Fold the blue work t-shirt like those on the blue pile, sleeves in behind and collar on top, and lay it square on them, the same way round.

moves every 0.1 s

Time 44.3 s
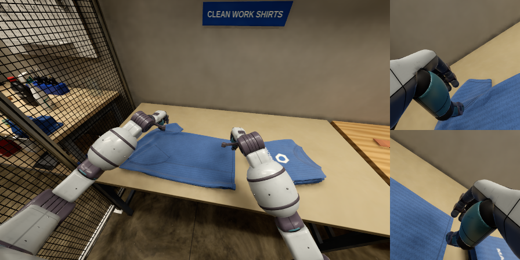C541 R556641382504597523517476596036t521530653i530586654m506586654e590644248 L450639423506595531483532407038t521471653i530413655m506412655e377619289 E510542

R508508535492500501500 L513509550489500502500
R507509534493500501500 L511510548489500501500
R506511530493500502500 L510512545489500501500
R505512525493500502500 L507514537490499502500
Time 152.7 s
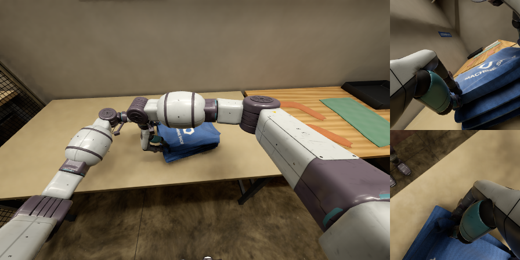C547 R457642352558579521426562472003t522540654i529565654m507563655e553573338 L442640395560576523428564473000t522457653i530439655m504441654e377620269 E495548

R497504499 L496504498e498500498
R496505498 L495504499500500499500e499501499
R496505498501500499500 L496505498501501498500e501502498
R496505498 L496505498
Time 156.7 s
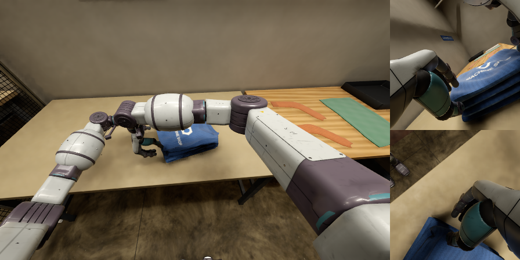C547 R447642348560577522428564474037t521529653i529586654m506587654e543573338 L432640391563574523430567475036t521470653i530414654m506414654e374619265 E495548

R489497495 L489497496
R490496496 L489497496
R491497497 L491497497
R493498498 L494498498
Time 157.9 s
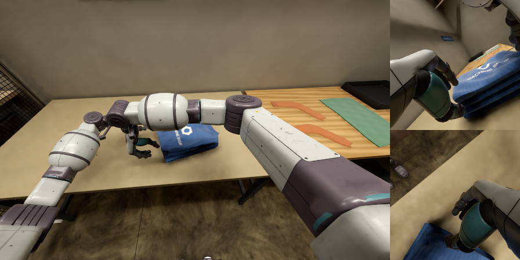C547 R443640346560577522428564474051t521522653i530594654m506594654e539572338 L427638389563574523430567475050t521477653i530407654m506406654e371618263 E495548

R500493499499500502500t500489500i500511500m500511500 L499496499499500501500t500511500i500489500m500490500
R500490499499500503500t500489500i500511500m500511500 L498494499t500511500i500489500m500489500
R500488499499500503500t500489500i500511500m500511500 L498492499500500502500t500511500i500489500m500489500
R500485499499500504500t500489500i500511500m500511500 L498490498500500502500t500511500i500489500m500489500
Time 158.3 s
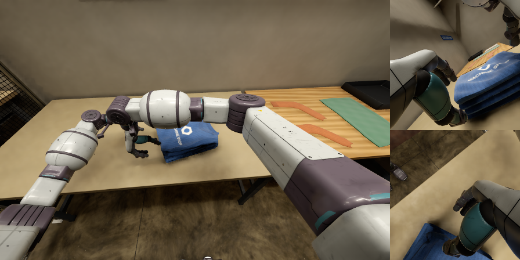C547 R443636346557580521425561473079t521508653i530608655m506608654e541572338 L426636388561576523429565474078t521491653i530393655m506393655e370617263 E495548

R501483499498500504500t500489500i500511500m500511500 L497489498499500502500t500511500i500489500m500489500
R502481499498500505500t500489500i500510500m500511500 L496489498499499503500t500511500i500489500m500489500
R502479500498500505500t500489500i500510500m500510500 L496488498499499503500t500511500i500490500m500489500e489490499
R502478500497500506500t500489500i500507501m500510500 L496487498498500503500t501511500i500494501m500490500
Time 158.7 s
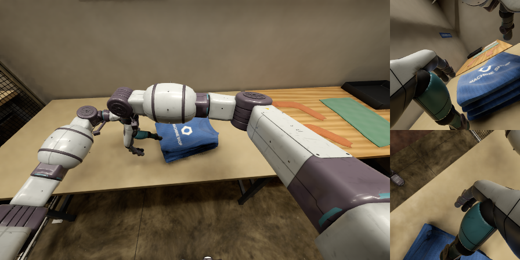C547 R443627346550584519421554471108t521494653i530623655m505622655e545570339 L424631388558578522426562473107t521505653i530378655m506378655e366614262 E495548

R502478500497500506500t501490499i500509499m500510500 L494487497498500503500t501510499i500494500m500490500
R504481500497502507500e517496502 L495488497499500503500i500493499
R506481500498504508500 L495489498498500504500t500503499
R514481501498506510500 L495489498498500505500
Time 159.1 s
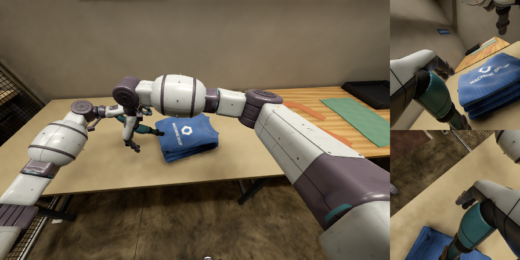C547 R445619345541590515414544472119t522486652i530630654m505630655e553569340 L422626386553582520423557471119t522513652i530372654m506370655e362609262 E495548

R522481501498507511500 L495490497498499505500
R532483502497509511500 L495492497497499505500
R539482502497509511500 L495490497497499505500
R547483502497509511500 L495491497498500505500
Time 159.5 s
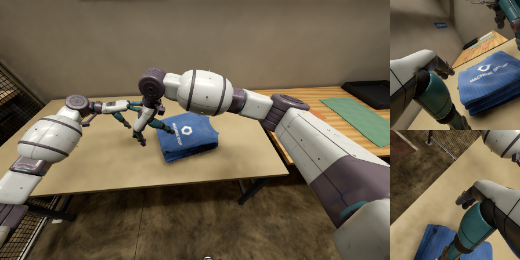C547 R458611345527596508406528482119t522486652i530630654m505630655e573571337 L419622385547587518420550468119t521514652i530372654m506370655e358605262 E495548

R551485502498509511500e569505480 L494492497498500505500
R555487503498509511500 L495492498498499505500
R556488503497509511500 L495492498497499505500
R557491503497509511500 L495494498497499505500
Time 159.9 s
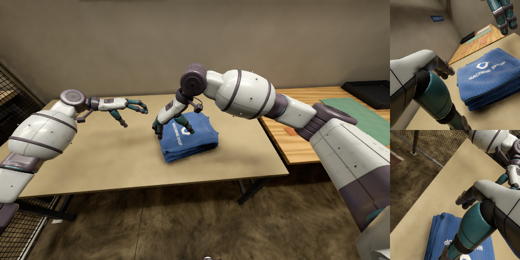C547 R480606346511599503401511495119t522486652i530630654m505630655e602574326 L417619384540590515417543466119t521514652i530372654m506370655e355600262 E495548

R556494504497509511500 L495494499498500505500
R553497504498510509500e560499458 L497495499498500505500
R550499504499511507500e554495459 L497495499498499505500
R549500505500512505500e549492458 L497496499498499505500
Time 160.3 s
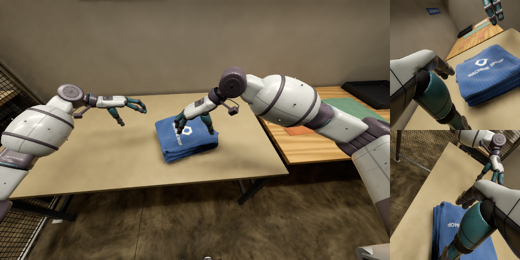C547 R499604347499600501400499507119t522486652i530630654m505630655e628574308 L415618384534593513414537464119t521514652i530372654m506370655e353597263 E495548

R549502505500513504500e546491457 L496496500498499505500
R550501507501513503500 L497495501498499504500
R552503507501513503500 L498497500497500504500
R553503508501514504500 L498497500498500504500
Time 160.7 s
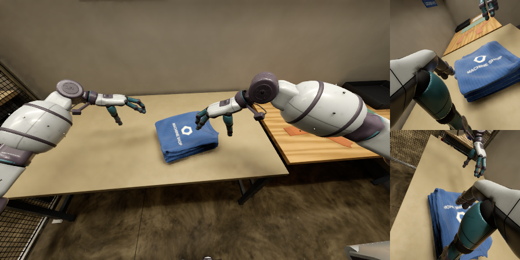C547 R523605350493600503404492528119t522486652i530630654m505630655e646570290 L413616384527596510412529462119t521514652i530372654m506370655e352594264 E495548

R553503508501514504500 L498495500498499505500
R551505508501512503500 L499497499498499504500
R548505508501511503500 L498497500498499504500
R544506508501511503500 L498499501498499504500
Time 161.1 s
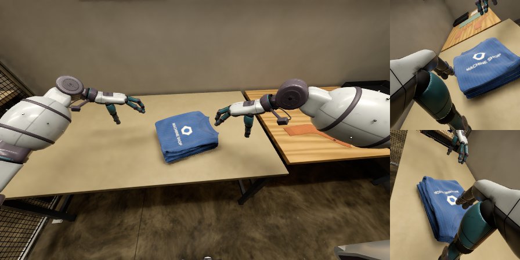C547 R544607354488599507412487545119t522486652i530630654m505630655e659562270 L412615383521597508411523460119t521514652i530372654m506370655e351591266 E495548

R539505507501510502500 L498498501499500503500
R534505506501508502500 L499499500499500502500
R529505506501506502500 L499500500499500502500
R523504505500505501500 L500500500499500502500
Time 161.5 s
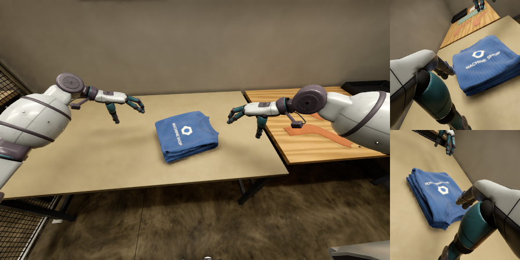C547 R557609356486599509418483554119t522486652i530630654m505630655e665554258 L412615383518598507411519460119t521514652i530372654m506370655e351590267 E495548

R518503504500504501500
R512503502500503500500 L500499501500500501500
R507502501501502500500
R503501501
